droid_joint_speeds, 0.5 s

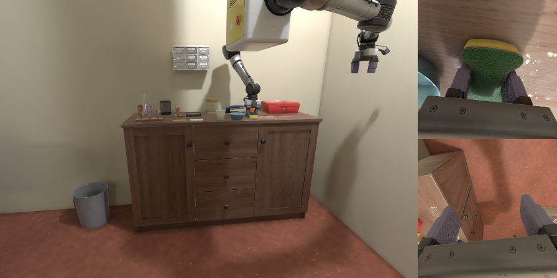R joints 81 -2 -86 51 -100 87 -127, 627 54 1097, 0 0 -100, 0 -100 0, 94. L joints 7 78 -76 117 32 -44 150, 169 417 819, 0 -1 -100, 100 -4 0, 46. Torso joints 571. Base. Camera -368 -985 1067, 16 95 -27, 99 -17 0

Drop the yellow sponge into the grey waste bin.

[0.00, 0.00, 0.00, 0.00, 0.00, 0.00, 0.00, 0.00, 0.12, -0.04, 0.05, -0.10, 0.24, -0.03, -0.22, 0.54, 0.000, 0.000, 0.000, 0.000]
